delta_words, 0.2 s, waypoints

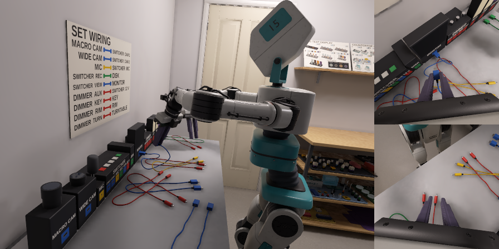R 76 388 1304, 20 94 -27, -80 0 -60, 28. L -107 336 989, -33 90 27, 62 0 78, 19. Base. Camera 468, 2 23 97, 100 -9 0

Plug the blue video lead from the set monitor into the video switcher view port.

R right 0 L left 11 down 14 near 44 ccw 11 close 18 B500500500
